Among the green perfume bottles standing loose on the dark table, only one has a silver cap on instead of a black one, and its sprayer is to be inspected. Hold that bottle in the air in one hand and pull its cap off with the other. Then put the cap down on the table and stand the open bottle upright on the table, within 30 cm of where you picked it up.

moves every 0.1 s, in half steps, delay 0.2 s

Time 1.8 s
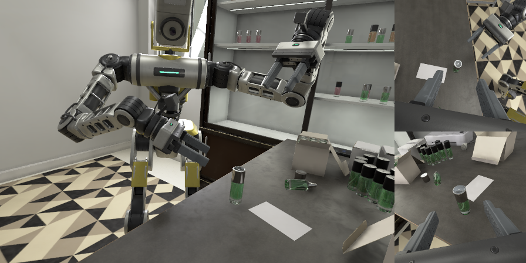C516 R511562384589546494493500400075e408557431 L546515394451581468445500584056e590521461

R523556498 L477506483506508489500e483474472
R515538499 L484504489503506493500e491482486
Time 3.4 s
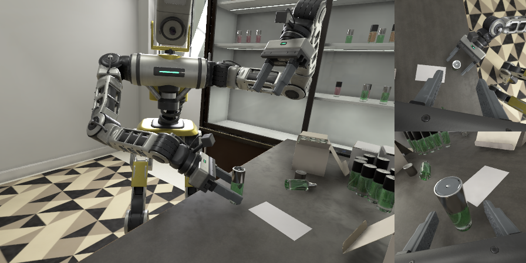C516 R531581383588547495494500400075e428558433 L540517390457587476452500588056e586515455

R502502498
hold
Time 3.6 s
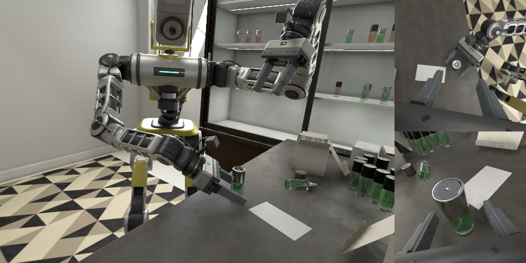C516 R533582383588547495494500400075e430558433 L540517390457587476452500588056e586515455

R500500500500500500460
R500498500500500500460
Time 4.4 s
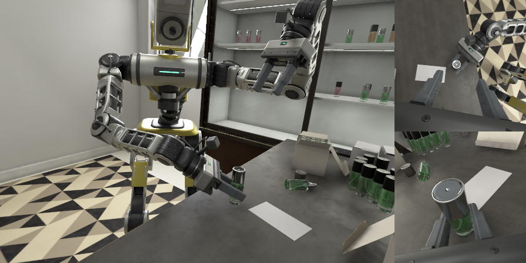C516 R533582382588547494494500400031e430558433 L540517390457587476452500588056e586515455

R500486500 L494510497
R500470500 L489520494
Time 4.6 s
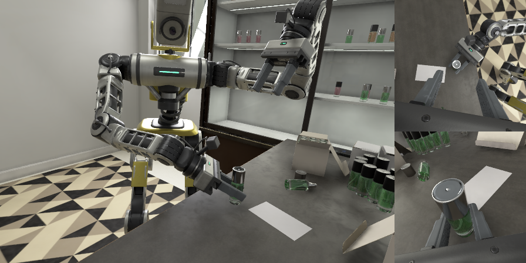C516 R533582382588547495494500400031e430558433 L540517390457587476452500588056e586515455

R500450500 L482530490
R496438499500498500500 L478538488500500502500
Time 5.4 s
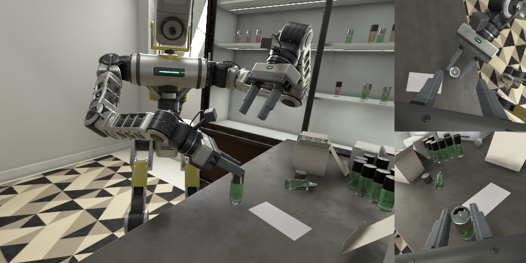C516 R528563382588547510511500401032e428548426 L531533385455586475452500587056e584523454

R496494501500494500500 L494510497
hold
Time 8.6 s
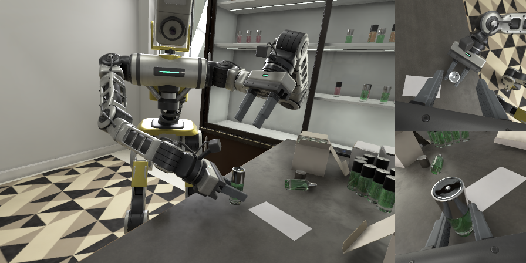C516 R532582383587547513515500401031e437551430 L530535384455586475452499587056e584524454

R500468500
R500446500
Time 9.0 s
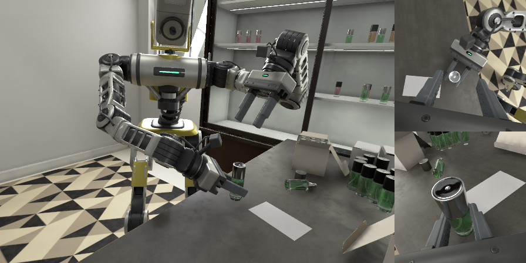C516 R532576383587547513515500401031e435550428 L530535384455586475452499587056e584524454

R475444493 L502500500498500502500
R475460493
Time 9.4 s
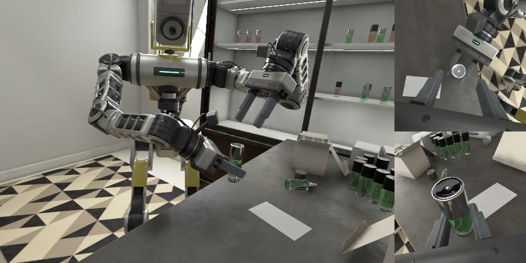C516 R528564382587547514516500401031e430547425 L530535384454585474452500587056e584524454

R496496499
L500500502
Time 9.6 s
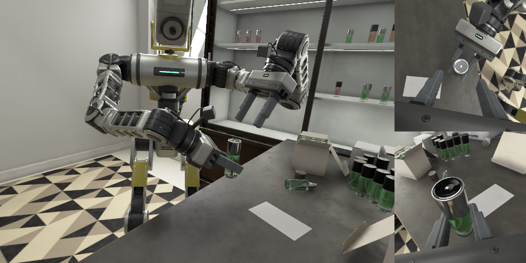C516 R527562381587547514516500401031e429546425 L530535384454585474452500588056e584524454

hold
L498502500
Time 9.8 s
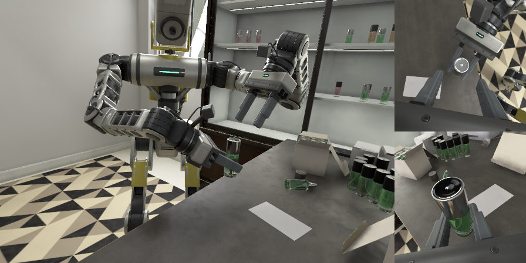C516 R527562382587547514516500401031e429546425 L530535385454585474452500588056e584524454

L493512497
L485526493
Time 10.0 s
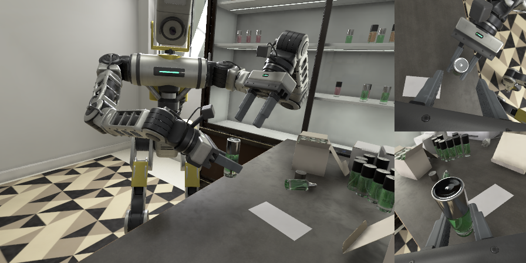C516 R527562381587547514516500401031e429546425 L530535385454585474452500587056e584524454

L478540488
L472548486500500498500
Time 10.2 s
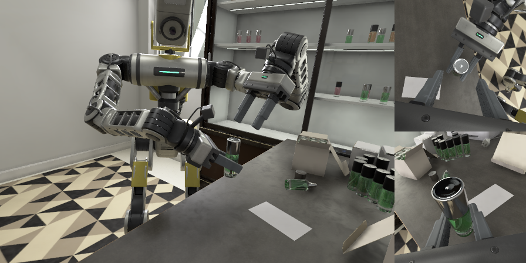C516 R527562382587547514516500401031e429546425 L528538384454585475452500587056e584525454

L474544487
L480534490
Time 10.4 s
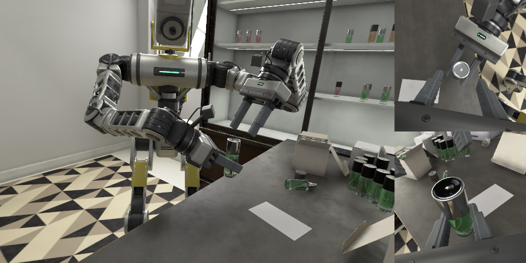C516 R527562382587547514516500401031e429546425 L525543382454585475452500587056e582527453

L485526493
L489520496
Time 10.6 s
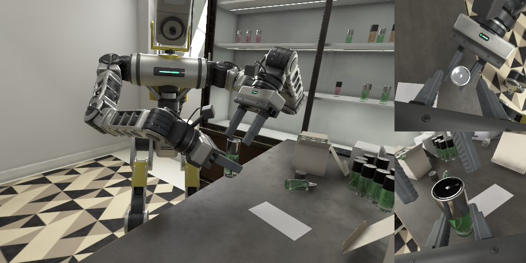C516 R527562382587547514516500401031e429546425 L523547381455586475452500588056e581529452

L494512497
hold
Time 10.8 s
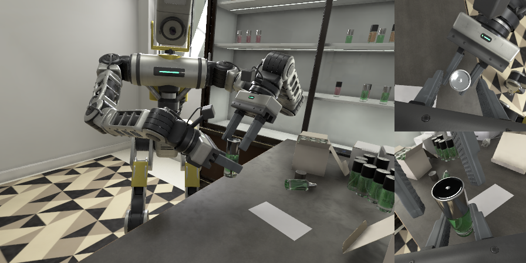C516 R527562382587547514516500401031e429546425 L522549381455586475452500588056e581530452

hold
L500500500500500500460
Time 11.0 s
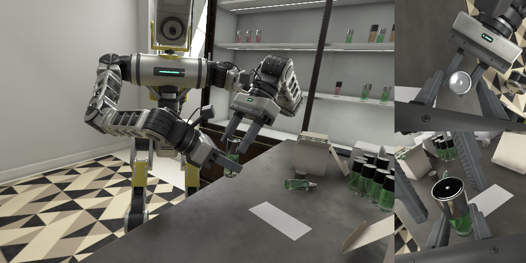C516 R527562382587547514516500401031e429546425 L522550380455586475452500587056e580530452

L500500500500500500460
L500500500500500500460
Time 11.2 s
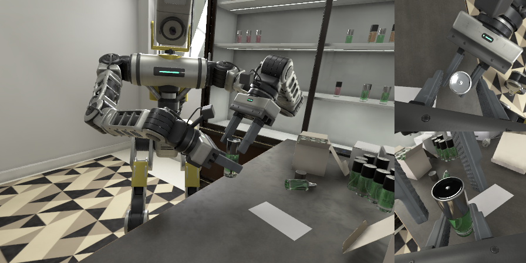C516 R527562382587547514516500401031e429546425 L521550380455585475452500587041e580530452

hold
hold
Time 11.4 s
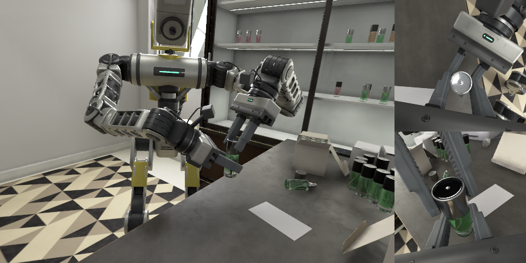C516 R527562382587547514516500401031e429546425 L522550380455585475451500587031e580530452

hold
L500492502
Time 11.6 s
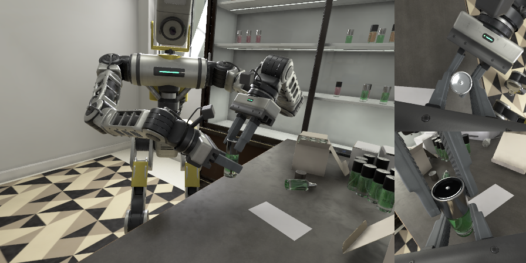C516 R527562382587547514516500401031e429546425 L522550380455585475451500587031e580530452

L500482502
L498476500
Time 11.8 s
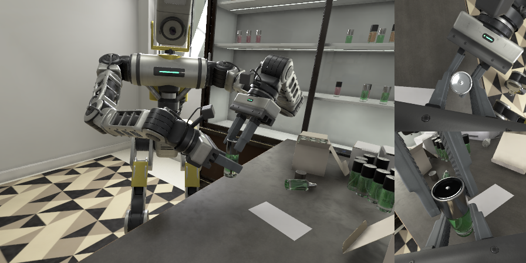C516 R527562382587546514516500401031e429546425 L522550380455586475451500587031e580530452

L498472500
L498468500
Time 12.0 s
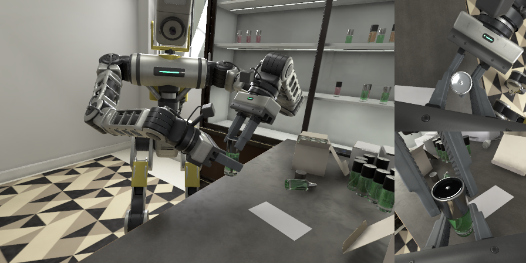C516 R527561382588546514516500401031e429546425 L522548380456586475451501587031e580529451

R498516498499500504500 L498462502
L502466502
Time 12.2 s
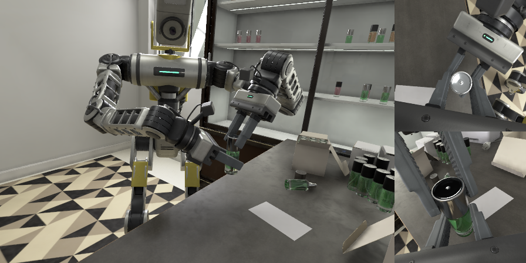C516 R527562381587547514516500401031e429546425 L521546380455586474452501587031e580528451

R500498500 L500464500
L500466498
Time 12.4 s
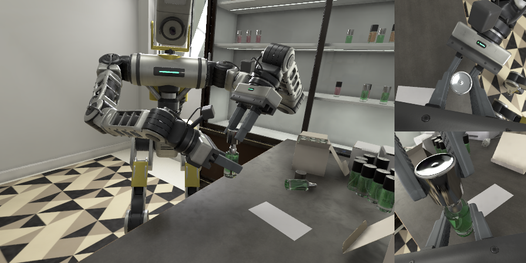C516 R527562381587547514516500401031e429546425 L521542381455586475452500587031e580527450

L500472500
L502484500
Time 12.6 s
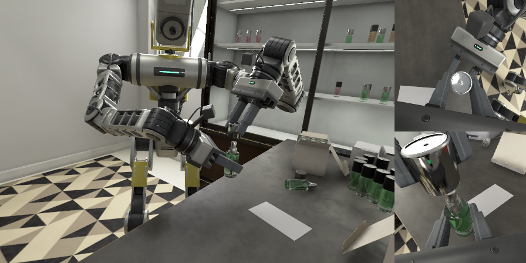C516 R527562381587547514516500401031e429546425 L521538380455585475452500588031e579525449

L500494500
hold
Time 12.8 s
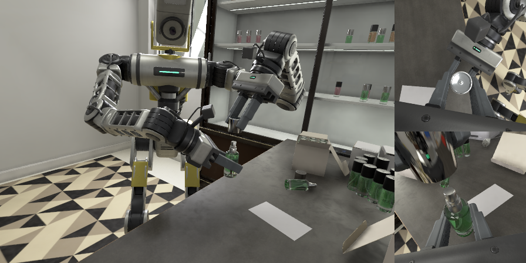C516 R527562381587547514516500401031e429546425 L522536380455585475452500587031e579524448

hold
R495500495500502500500 L509504514500496500500
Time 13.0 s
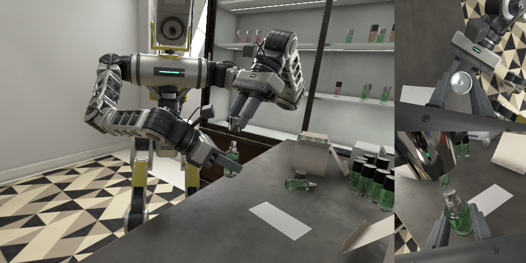C516 R527562381587547514516500401031e429546425 L522536380455585475452500587031e579524448

R490502488 L521506529500494500500
R483502480500504500500 L535510548500490500500
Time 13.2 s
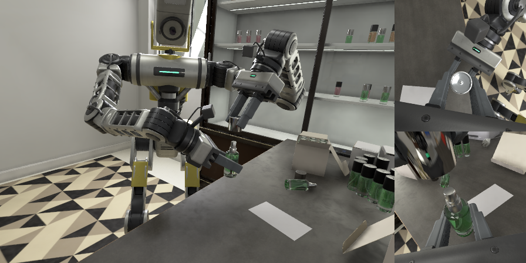C516 R526562381587547514516500401031e429546425 L522536381455586474451500587031e580524449

R478502475500506500500 L543518561500484500500
R472504468500508500500 L547540564500480500500
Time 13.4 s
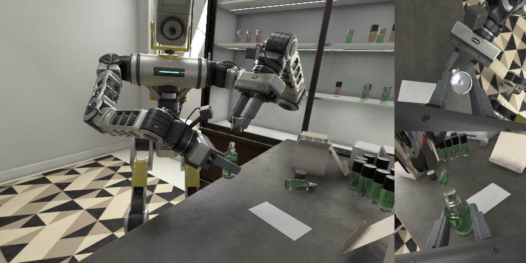C516 R525563379587547513514500401031e428546424 L526537386456585472448500585031e584525454

R468506463500510500500 L543564559502476500500
R463506458500512500500 L537582548502476500500
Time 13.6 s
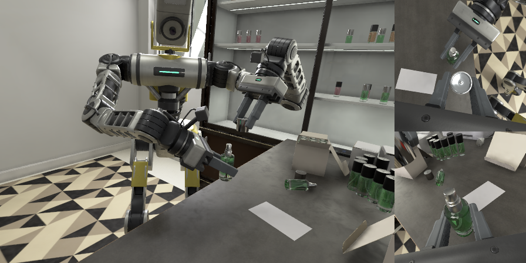C516 R522563376588547510512500401031e427546424 L531541393458585469441501581031e590526464

R460506455500512500500 L531590541500476500500
R459506451500512500500 L530594536500474500500
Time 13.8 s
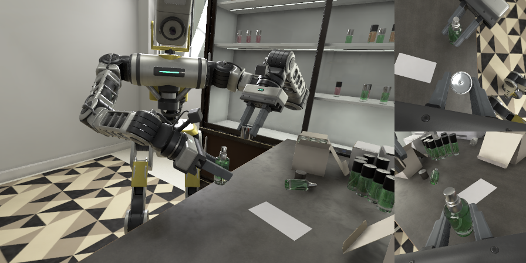C516 R518564371588547506507500400031e425545424 L535550399461585466434500575031e595528473

R459508451500512498500 L528594536500474500500
R458508453500512500500 L524590531500478500500
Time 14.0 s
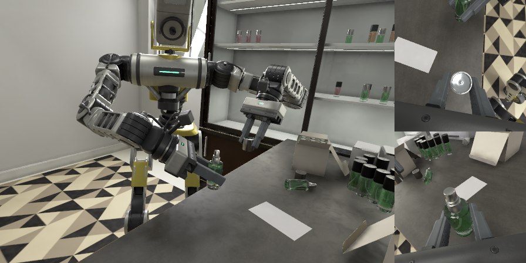C516 R513565365588547502502500400031e423545423 L539562404466585461425500566031e597527482

R456508453500512500500 L518584524500484500500
R460508453500512500500 L510572512
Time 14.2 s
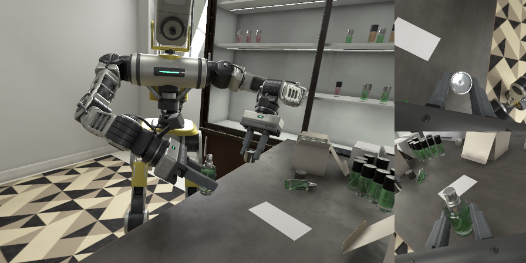C516 R509566361588547499499500400031e422544423 L541570406468585459421500562031e599527488

R462512456500512500500 L505560505
R472522468500508500500 L502544500
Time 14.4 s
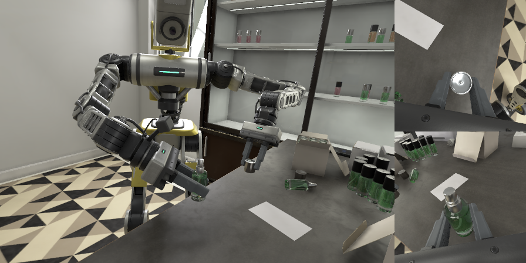C516 R505566356588547495494500400031e421543422 L542578408469585458419500559031e599527490

R483532480500504500500 L500530500500498500500
R493534493500502500500 L500516500
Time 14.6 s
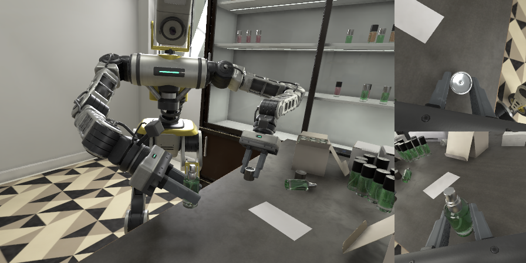C516 R501568352588547492491500400031e421542422 L542583408469585458419500559031e599528491

R498528498 L500508500
R500522500
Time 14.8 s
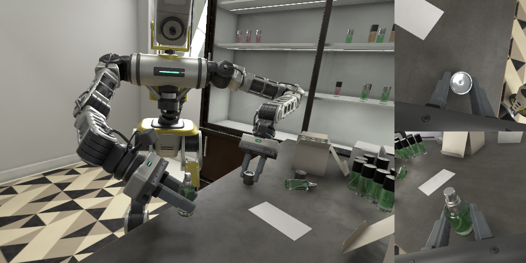C516 R500572351588547491490500400031e423542422 L542585408470585458419500558031e599529491

R500516500 L500502500500500500525
R500508500
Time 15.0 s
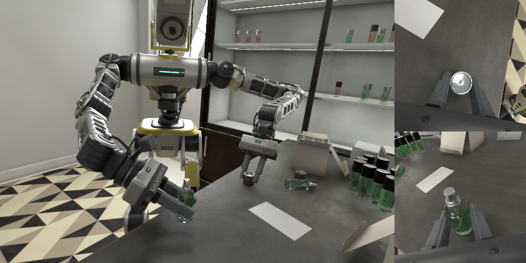C516 R500575351588547491490500401031e424542422 L542585408470585458419500558031e599529491

hold
hold
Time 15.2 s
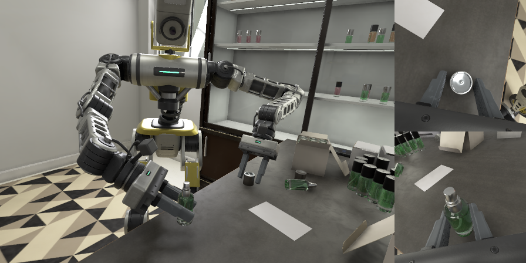C516 R500576351588547491490501401031e424542422 L542585408470585458419500558056e599529491

R500500500
hold
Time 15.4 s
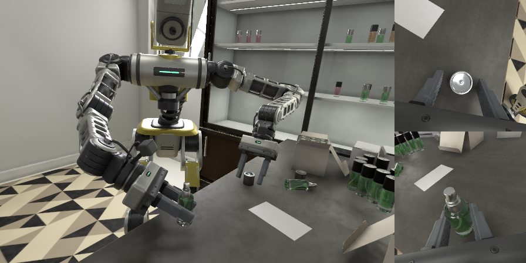C516 R500576351588547491490501401031e424542422 L542585408470585458419500558056e599529491

hold
hold
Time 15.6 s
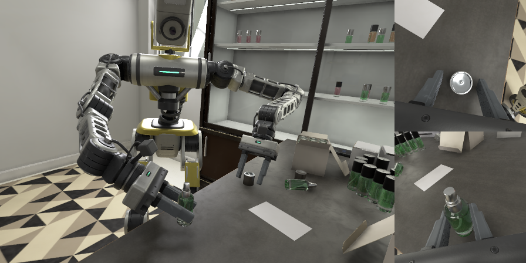C516 R500576351588547491490500401031e424542422 L542585408470585458419500558056e599529491

R500512500 L500486500
R500522500 L502468502502502498500
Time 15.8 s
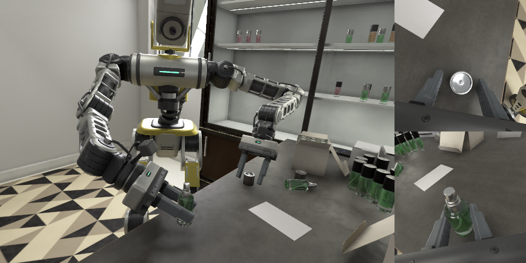C516 R500576351588547491490500401031e424542422 L542585408470585458419500558056e599529491

R500526500 L506450509
R500524498 L511436516
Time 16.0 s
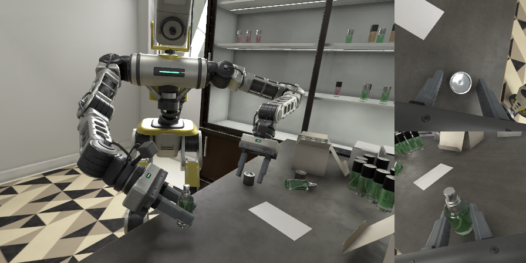C516 R500578351588547491490500401031e425542422 L542582408470586458419500559056e599528491

R500516500 L517424526
R500508500 L524422533
